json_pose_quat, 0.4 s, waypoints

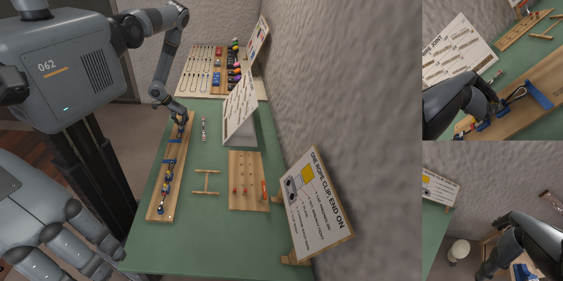R 477 -283 532, 0 0 -100, 100 0 0, 96, tips 17 -13 122, 29 106 123, 6 107 125, -18 107 121. L 99 431 74, 0 1 -100, -91 -42 -1, 3, tips 16 -36 123, 24 -53 125, 6 -58 124, -14 -43 56. Base. Camera 671 -299 794, -34 65 -68, 88 47 2
{"right": {"position": [0.477, -0.283, 0.532], "rotation": [0.000, -0.707, -0.707, 0.000], "gripper": 0.096, "thumb": [0.017, -0.013, 0.122], "index": [0.029, 0.106, 0.123], "middle": [0.006, 0.107, 0.125], "ring": [-0.018, 0.107, 0.121]}, "left": {"position": [0.099, 0.431, 0.074], "rotation": [0.005, -0.843, 0.538, 0.002], "gripper": 0.003, "thumb": [0.016, -0.036, 0.123], "index": [0.024, -0.053, 0.125], "middle": [0.006, -0.058, 0.124], "ring": [-0.014, -0.043, 0.056]}, "base": [0.000, 0.000, 0.000]}

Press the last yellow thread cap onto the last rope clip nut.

{"left": {"position": [0.098, 0.430, 0.074], "gripper": 0.000, "thumb": [0.017, -0.047, 0.120], "index": [0.024, -0.049, 0.123], "middle": [0.006, -0.053, 0.122], "ring": [-0.013, -0.042, 0.056]}, "base": [0.000, 0.001, -0.001]}
